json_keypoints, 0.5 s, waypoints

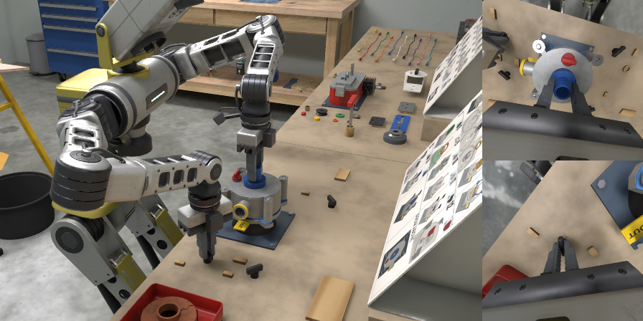R 316 -225 32, 0 0 -100, 59 80 0, 9. L 376 -48 150, 0 0 -100, 10 100 0, 31. Base. Camera 665 -1103 728, -26 85 -45, 96 29 0
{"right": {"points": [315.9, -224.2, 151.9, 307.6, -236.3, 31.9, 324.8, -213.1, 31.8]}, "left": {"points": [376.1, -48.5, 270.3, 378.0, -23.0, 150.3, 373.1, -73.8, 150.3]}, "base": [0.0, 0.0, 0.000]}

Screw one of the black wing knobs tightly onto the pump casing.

{"right": {"points": [315.0, -238.0, 240.9, 309.6, -246.5, 120.9, 321.5, -230.4, 120.9]}, "left": {"points": [374.9, -48.1, 266.2, 376.4, -27.7, 146.2, 372.4, -68.6, 146.2]}, "base": [-0.2, 0.0, 0.000]}
